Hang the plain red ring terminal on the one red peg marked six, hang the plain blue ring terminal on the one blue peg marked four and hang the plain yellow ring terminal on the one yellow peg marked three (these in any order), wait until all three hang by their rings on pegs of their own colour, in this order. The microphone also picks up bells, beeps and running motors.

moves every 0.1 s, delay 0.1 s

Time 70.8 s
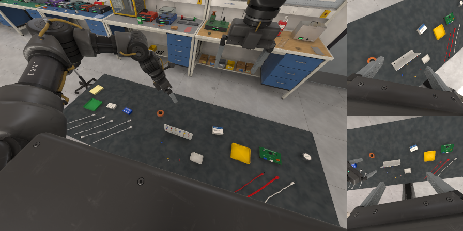C556 R553560340500600500596500473110e572472275 L504624361549587493530475408110e414549346

L555520468510515474500e499558495
L552514468511511473500e499560491
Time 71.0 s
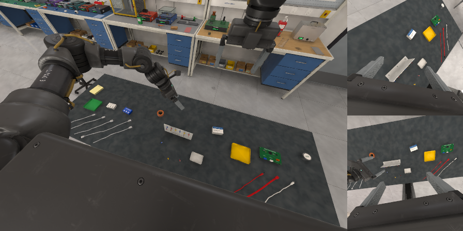C556 R553560340500600500596500473110e572472274 L516629355562578491514478403110e415560345

L547508471512507473500e498558487
L541504475512502474500e497558483
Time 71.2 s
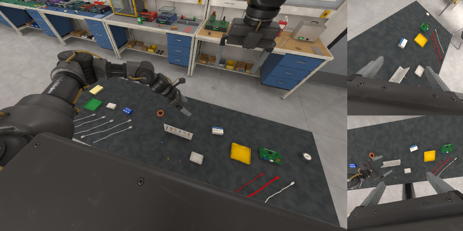C556 R553560340500600500596500473110e572472274 L526632348575566492503484401110e415572343

L535501479512498475500e497559478
L527498484512494478500e497557474
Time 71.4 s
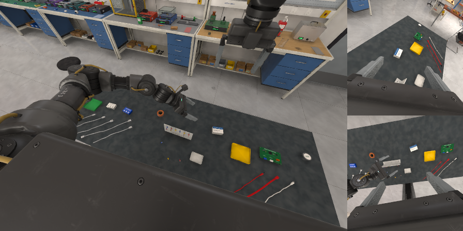C556 R553560340500600500596500473110e572472274 L535632344586552496500492400110e414584339

L519498490512489480500e496556469
L512498495511485483500e496555465
